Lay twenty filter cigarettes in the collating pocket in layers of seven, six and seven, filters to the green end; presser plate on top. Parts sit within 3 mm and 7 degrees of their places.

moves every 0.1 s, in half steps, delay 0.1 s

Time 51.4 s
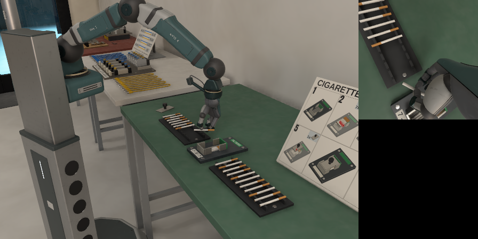C523 R519636537455578457547562563000t518537606i519553608m507544569e464528567

R510500464516422509500
R509500468518432507500
R507502472515442505500
R506502479513456504500
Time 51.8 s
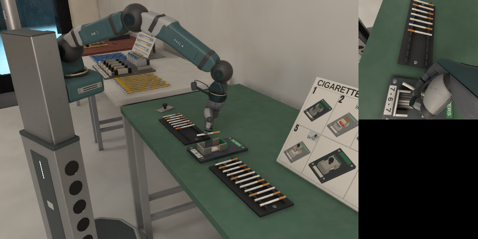C523 R522637529479582447498554584000t518537606i519553608m507544569e466536564

R505502485511466502500
R504504489506476501500
R503506495504486501500
R502508500
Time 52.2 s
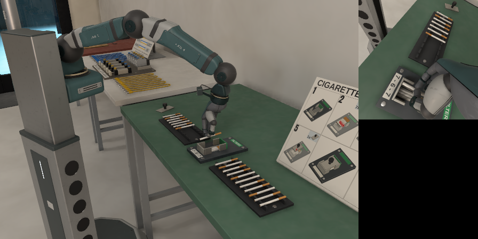C523 R524638524493586450473547584000t518537606i519553608m507544569e467542561

R500510500
R500508500
R500504500
hold
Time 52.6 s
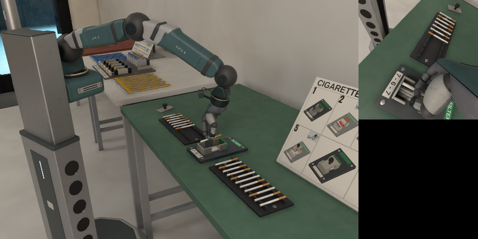C523 R524639524493586450471546584000t518537606i519553608m507544569e467543561

hold
R500508500
R500516500
R498518500
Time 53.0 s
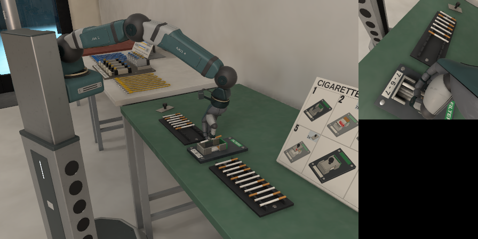C523 R524641524493586450471546584000t518537606i519553608m507544569e467543561

R498514500
R500512500
R500512500
R500512500
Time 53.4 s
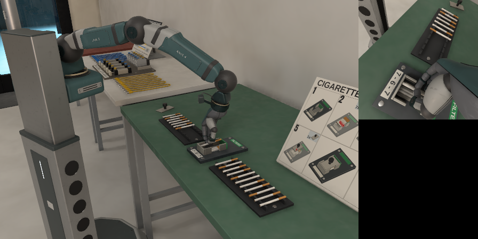C523 R524644524493586450471546584000t518537606i519553608m507544569e468546561

R500508500
R500504500
R500504500t501502500
Rt500501500i500499500
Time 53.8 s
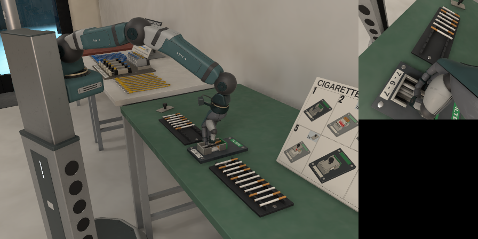C523 R524645524493586450471546584000t518537606i519553608m507544568e468547561

R502502502t500499500i500501500
Rt500496500i500503500
Rt500494500i500506500
Rt500497500i499507500m500500503
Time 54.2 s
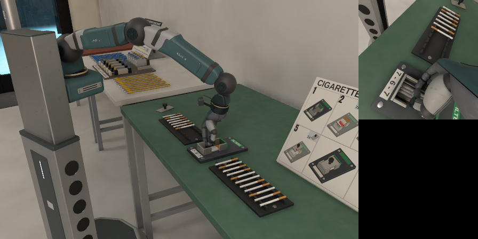C523 R524646524493586450471546584000t518535606i519555608m507543568e468547561

Ri499506500
Rt500501500i499505500m500500504
Ri499504500m499500504
Ri499504500m499501505
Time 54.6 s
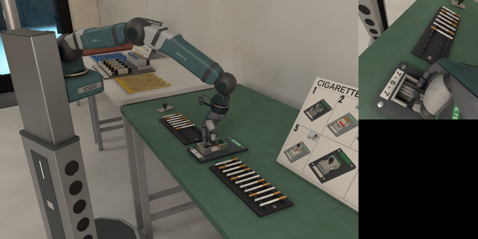C523 R524645524493586450471546584003t518533606i518559607m507543572e468547561

Ri499504501m499501505
Rm500501504
hold
Ri499503502
R501498504
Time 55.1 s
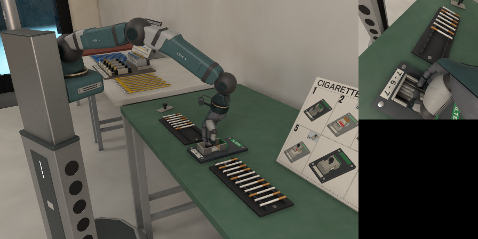C523 R524645524493586450471546584004t518533606i518561607m506544577e468547561

R501494504i499503502m500500499
R500488502m500500499
R500484502i500498500
R500478502m500500498
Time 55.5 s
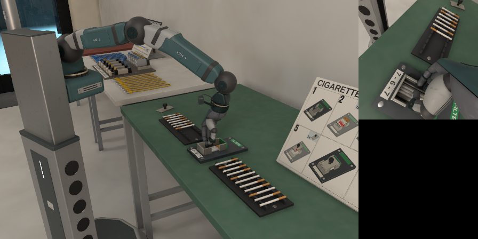C523 R524644524493586450471546584006t518533606i518564609m506544577e468546561

R500476502
R495478509i500499499
R489482520
R482486538498502500500
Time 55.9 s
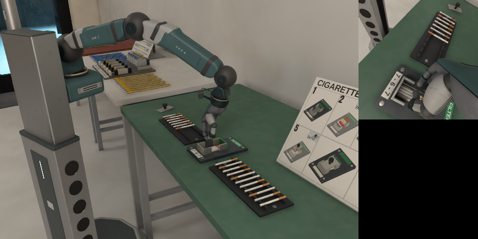C523 R524639525493586450471546584005t518533606i518561608m506544575e467541562

R474488557498502502500
R463490580498500502500
R456492595496500503500
R451494604497500505500
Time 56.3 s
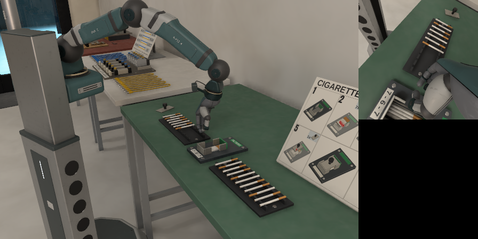C523 R518637538492585449472547583004t518533606i518561608m506544575e465529568

R448494609497498505500
R448496609497496505500
R446500609497494505500
R446502607497492505500
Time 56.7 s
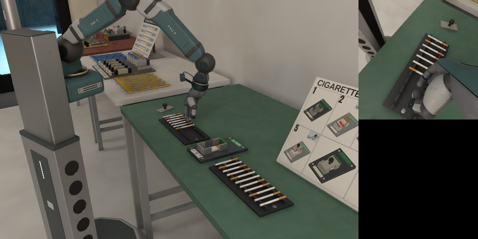C523 R507635562491584446469549581004t518533606i518561608m506544575e462517582

R446502607494492503500
R449504602494490503500
R452508596496488503500
R461510578496490503500
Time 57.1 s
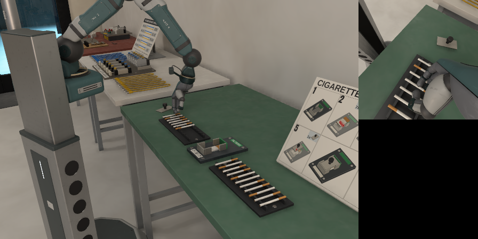C523 R496636587493581442463552577004t518533606i518561608m506544575e459510596

R470512560496492503500
R480512538498494500500
R489514518500496500500
R495514505
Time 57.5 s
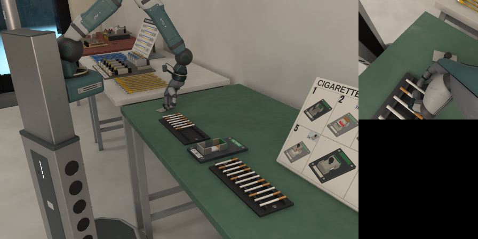C523 R489638602496580439457553573004t518533606i518561608m506544575e457509606

R500512500
R502508498
R502504498500500500500
hold
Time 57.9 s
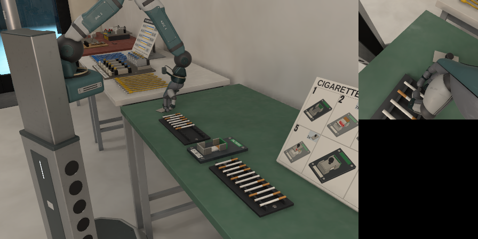C523 R488641603496579439457553573004t518533606i518561608m506544575e458510607

hold
R500512498
R499524496
R500524498
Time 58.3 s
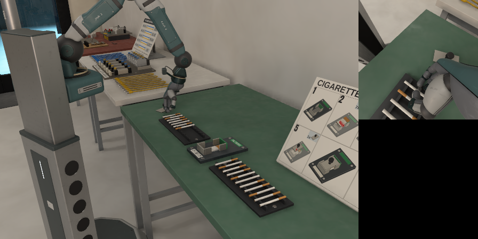C523 R488642603496579439457553573004t518533606i518561608m506544575e459511607

R500518500
R500512500
R500506500
R500502500
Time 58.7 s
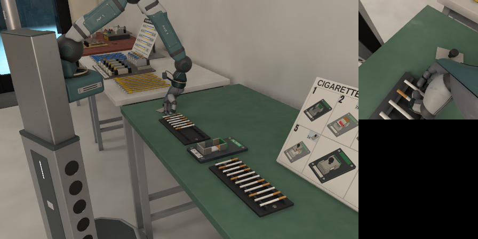C523 R488646603496580439457553573004t518533606i518561608m506544575e461514607

Rt500504500i501495500
hold
Ri501495500
Rt500502500i500495500
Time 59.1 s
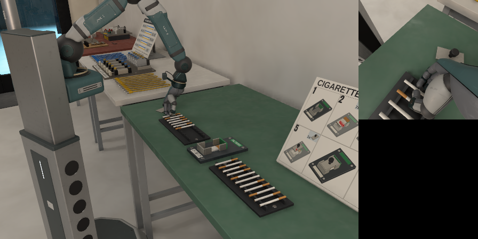C523 R488646603496580439457553573000t518536606i519558608m506544575e461514607

Ri500495500
Rt500502500i500495500
Rt500502500i500500499
Rt500500499i501498498m500500499
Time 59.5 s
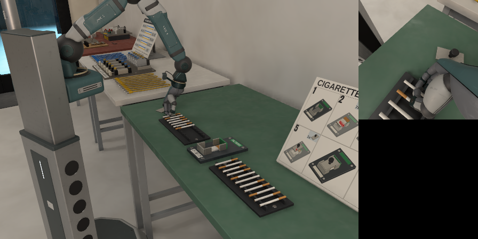C523 R488646603496580439457553573000t518538607i519554609m506544575e461514608

Rt500501498i501497498m500500497
R500496500
R500488500m500500497
R500482498t500502499m500500497
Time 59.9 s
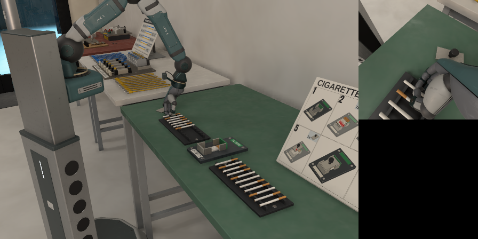C523 R488646603496580439457553573000t518537606i519553608m506544572e461514608

R500478498m500500497
R500476500
R500480502
R500486500
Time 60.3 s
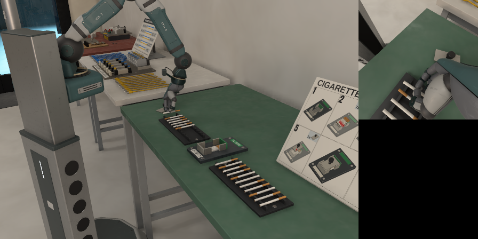C523 R488641602497580440457553573000t518537606i519553608m506544569e459511607

R500492500
hold
hold
R505496491
